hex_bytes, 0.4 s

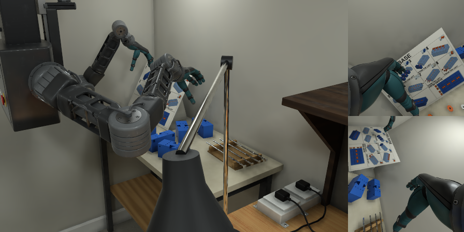R 82 334 1186, 55 81 22, 19 -38 91, 96, tips 15 -12 123, 21 106 124, 4 106 125, -13 107 122. L -165 324 1612, 0 100 0, -83 0 -56, 96, tips 15 12 123, 21 -106 124, 4 -106 125, -13 -107 122. Base. Camera 595, 0 34 94, 100 0 0

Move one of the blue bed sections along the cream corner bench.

ADA514884B93B849EC000800800800800800800800800800800800800800800800800800800000800800800800800800800800800800800800800800800
